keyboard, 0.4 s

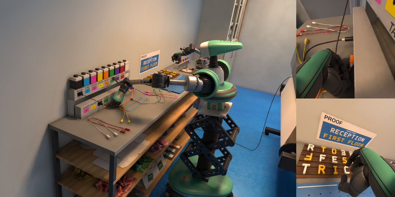R 296 529 2162, -26 96 2, -58 -17 79, 12, tips 17 28 107, 17 66 108, 6 43 75, -10 41 66, -22 39 60. L -212 757 1584, -45 89 5, 12 1 99, 0, tips 17 -38 107, 19 -52 109, 7 -45 63, -10 -42 56, -22 -41 51. Base. Camera 756, 4 39 92, 100 -9 0

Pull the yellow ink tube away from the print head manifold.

L> d21 r26 s7 e6
